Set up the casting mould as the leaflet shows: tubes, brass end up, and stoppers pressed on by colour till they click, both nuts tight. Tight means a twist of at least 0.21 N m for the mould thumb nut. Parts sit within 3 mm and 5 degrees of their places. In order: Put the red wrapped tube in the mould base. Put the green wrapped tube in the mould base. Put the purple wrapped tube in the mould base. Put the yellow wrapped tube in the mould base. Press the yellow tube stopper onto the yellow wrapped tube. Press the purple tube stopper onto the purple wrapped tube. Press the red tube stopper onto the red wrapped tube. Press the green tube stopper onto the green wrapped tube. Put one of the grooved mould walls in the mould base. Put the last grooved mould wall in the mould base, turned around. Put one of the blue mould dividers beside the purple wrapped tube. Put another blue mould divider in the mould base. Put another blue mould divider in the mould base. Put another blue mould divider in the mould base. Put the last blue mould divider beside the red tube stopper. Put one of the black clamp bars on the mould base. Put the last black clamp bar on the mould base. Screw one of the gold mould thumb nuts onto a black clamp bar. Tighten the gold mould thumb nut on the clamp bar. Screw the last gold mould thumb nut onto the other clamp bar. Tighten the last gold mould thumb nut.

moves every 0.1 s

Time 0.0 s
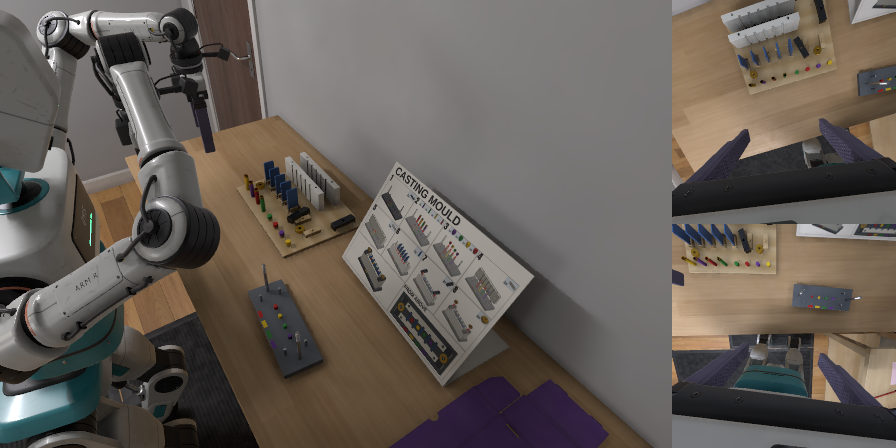C542 R419627406500600500540500408128e448594346 L415639483500600500540500408128e342581498

hold
B500500495
B500500482
B499500465
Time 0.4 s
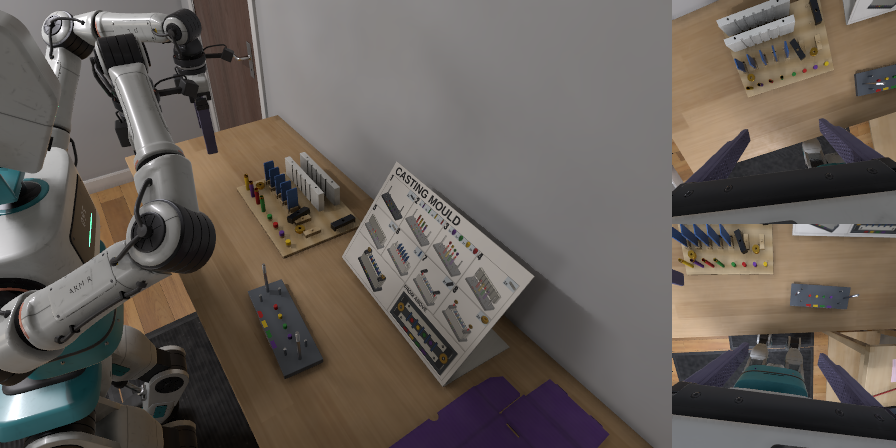C542 R420627404500600500536500407128e447594344 L418639481500600500536500407128e344581498

L501500499 B498500450
L501500498 B498500440
R500500499 B499500436
B499500437
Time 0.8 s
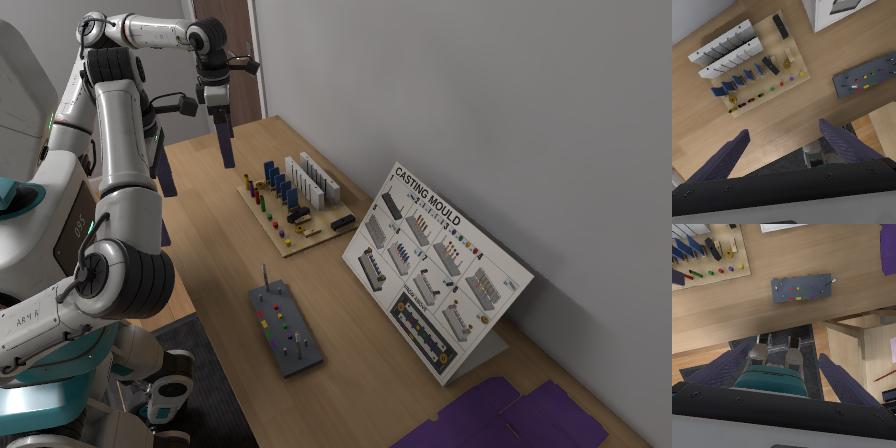C542 R422627389500600500518500402128e439594326 L435639465500600500518500402128e365581497

B499500444
B499500455
B499500470
L500500501 B500500486
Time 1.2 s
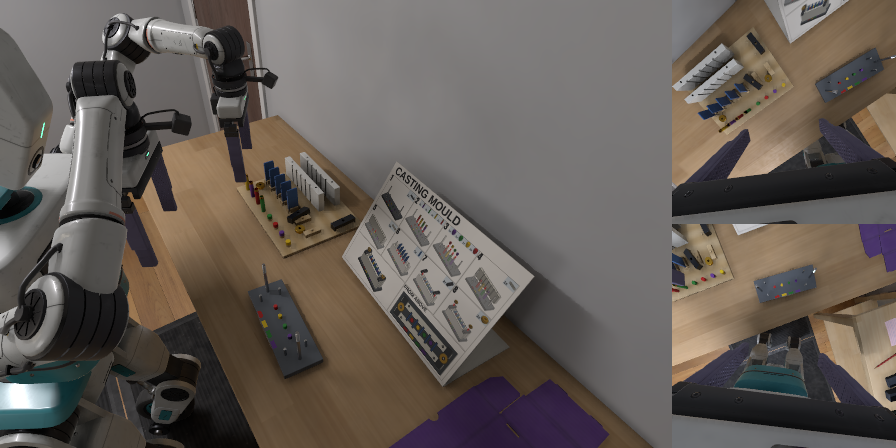C542 R423627380500600500506500400128e430594314 L445639454500600500506500400128e381581493

B506500488
R500500501 L500500502 B515500476
L502501500 B522500463
B523499462
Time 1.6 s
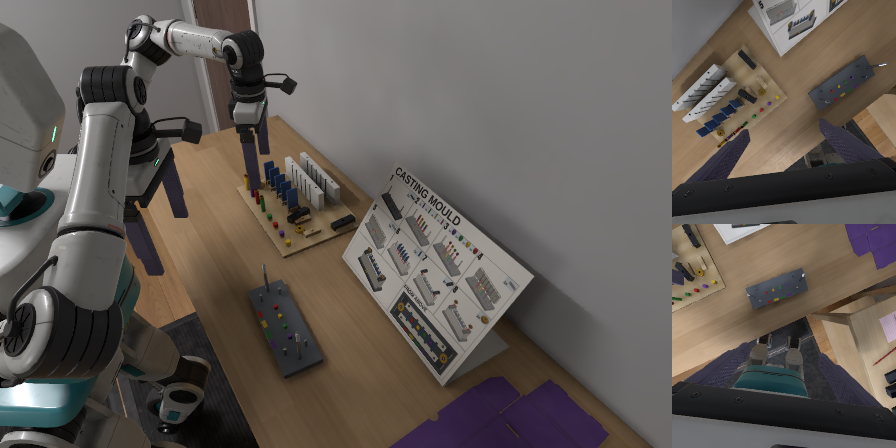C542 R430627374500600500498500400128e431594308 L458639446500600500498500400128e394581491

B517499473
hold
L497499502
hold
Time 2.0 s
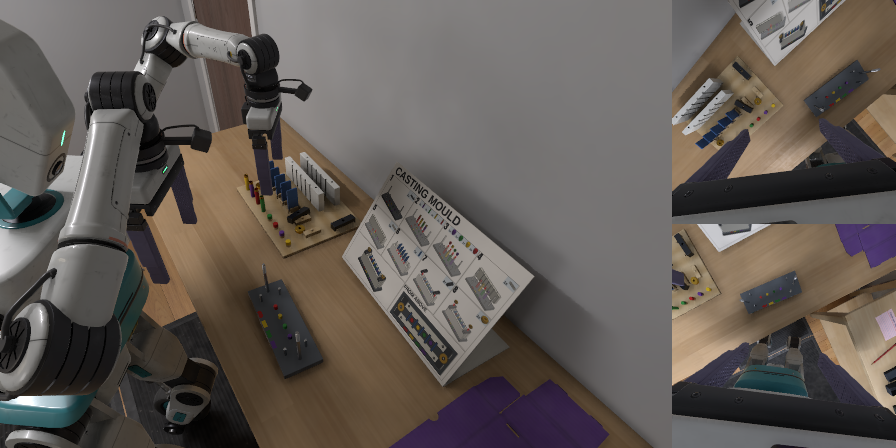C542 R432627372500600500495500400128e432594304 L462639443500600500495500400128e404581488

L500500500
hold
hold
hold
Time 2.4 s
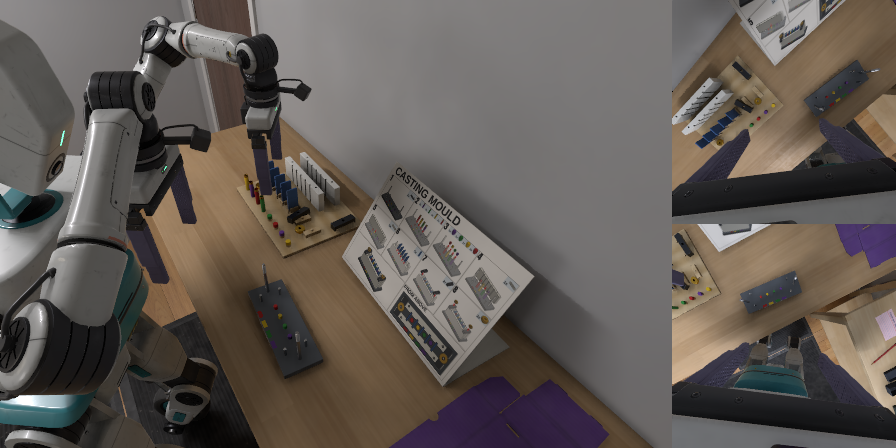C542 R432627371500600500495500400128e432594305 L462639443500600500495500400128e403581488

hold
hold
R500501492e495496490
R500502481500502500500e489492477
R500502466500508500500e480489461
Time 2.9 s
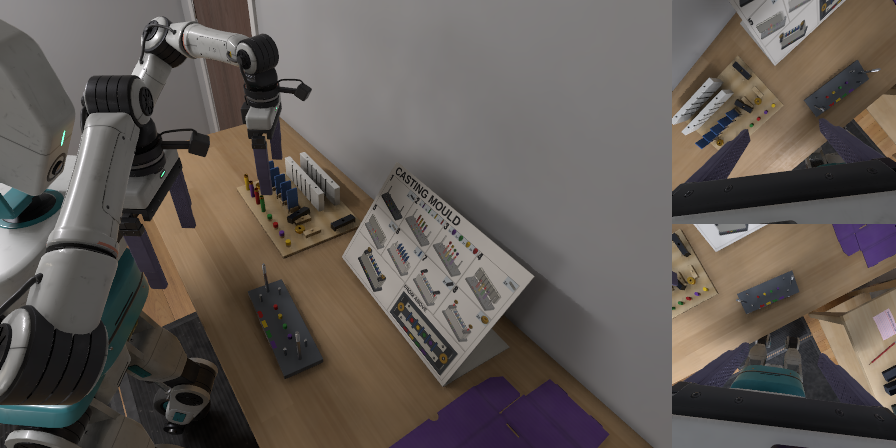C542 R432627368500600500494500400128e429592300 L462639443500600500495500400128e403581488

R500503453500515500500e469486449
R499504445500522500500e457485444
R499504442500527500500e454491447
R499504441500529500500e460504453
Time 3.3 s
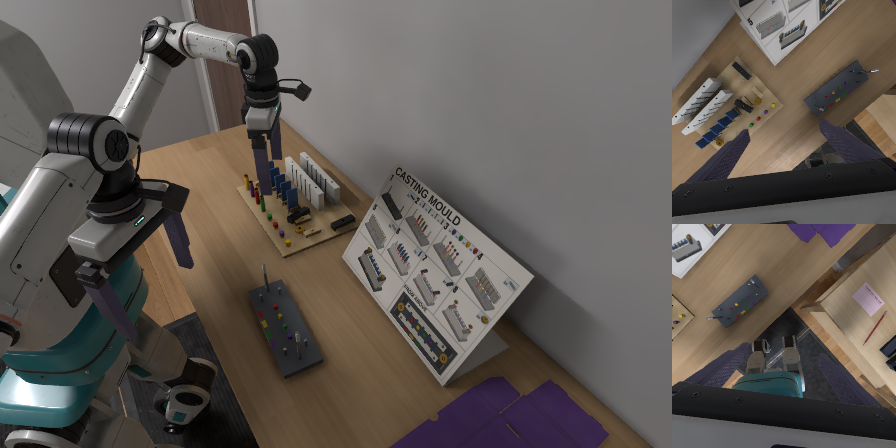C542 R432629344500600500463500407128e413587276 L462639443500600500495500400128e403581488

R500504441500529501500e467514458
R500504440499529501500e464514463
R500504441499529500500e463514467
R499504444499524500500e468517472
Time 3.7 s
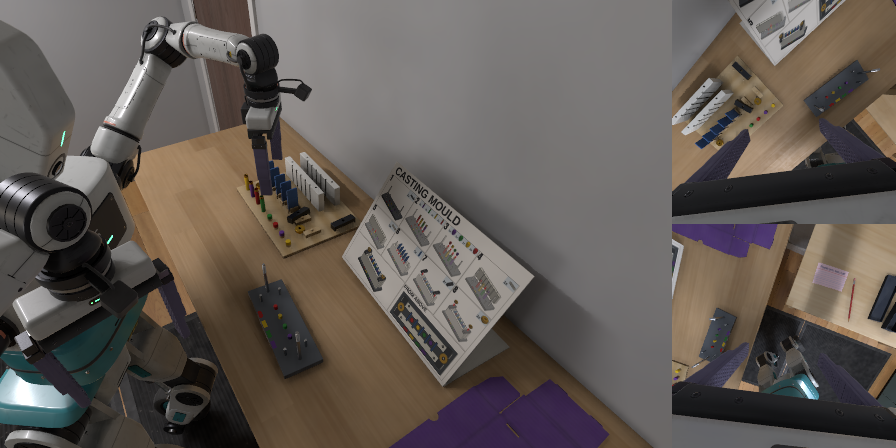C542 R432631318500600501426501433128e396593258 L462639443500600500495500400128e403581488

R500504448499518500500e471515479
R501503461499510500500e479511487
R500501476498504500500
R500500489498501500500
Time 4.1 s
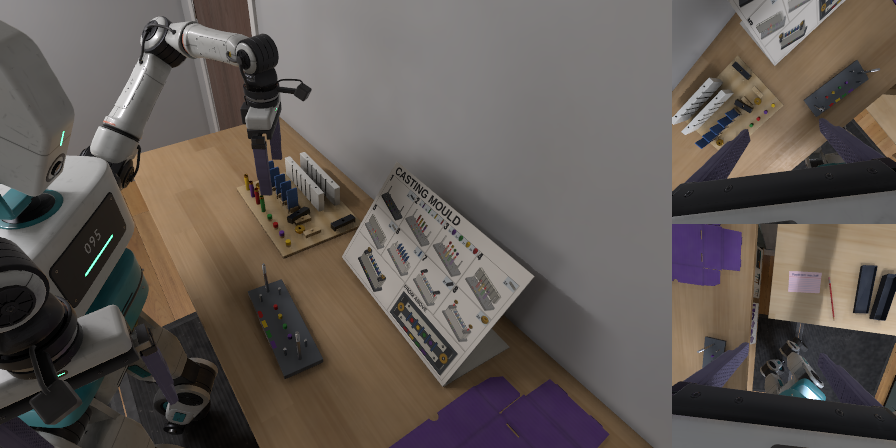C542 R432633301500600501415500447128e387599251 L462639443500600500495500400128e403581488

hold
hold
hold
hold
L500499503500499500500
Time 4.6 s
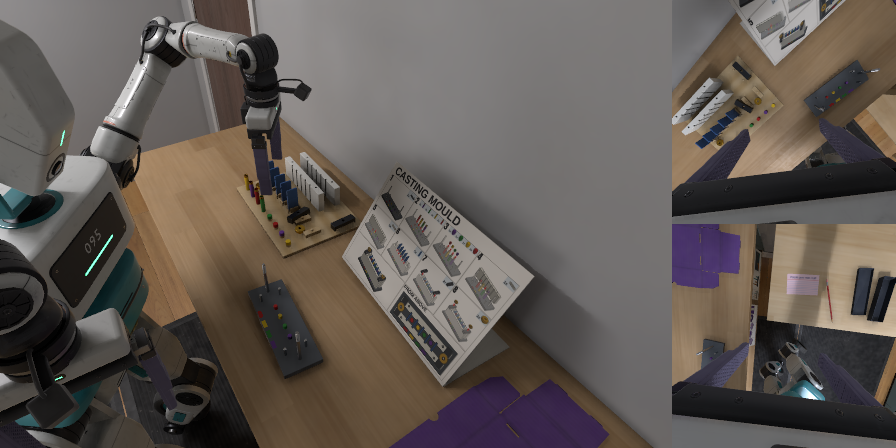C542 R432633300500600500415500447128e387600251 L462639443500600500495500400128e403581488

L500498507501498499500
L499497512501497499500
L498496516502496498500e489498504
L498494521502494498500e485496505
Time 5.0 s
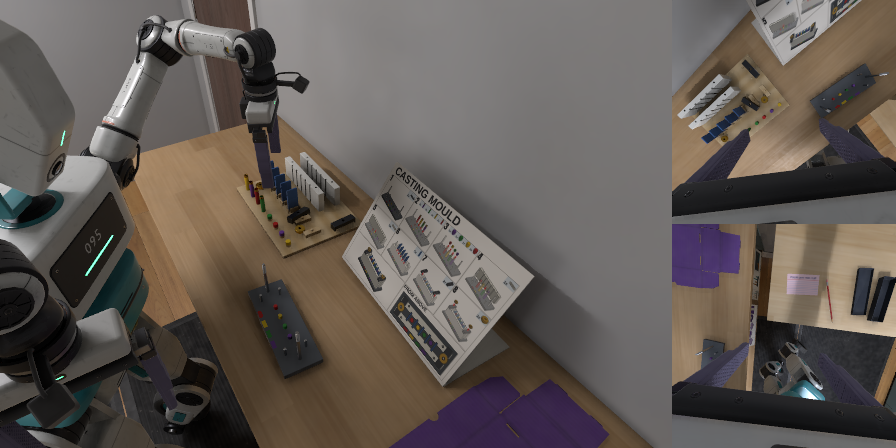C542 R432633300500600500415500447128e387600251 L462637449502600502501502400128e400581490

L497493525502493498500e484497506
L496493529503492497500e482499508
L493493532503490497500e479501509
L491493535502489497500e477502510
